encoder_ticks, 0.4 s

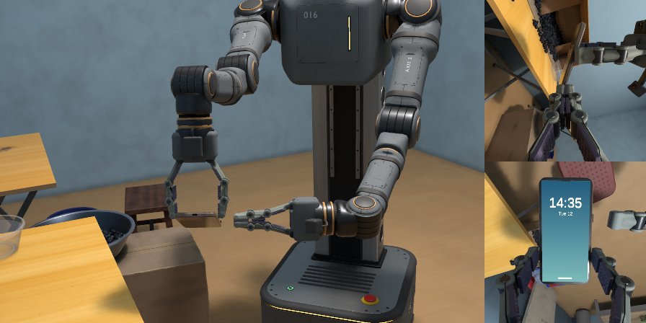R joints 63 -11 37 -4 -90 -12, 708 -95 154, 19 5 -98, -35 93 -2, 75. L joints 32 -4 45 93 -67 -27, 642 -36 116, 36 -93 2, -20 -6 98, 0. Torso joints 485. Camera 1575 376 535, -88 -38 -28, -38 92 -6
2769,1921,2474,2001,1025,1914,75,2408,2000,2565,3108,1286,1745,0,485

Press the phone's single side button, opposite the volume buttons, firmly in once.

2769,1921,2475,2000,1024,1914,55,2394,2012,2585,3114,1277,1751,0,485
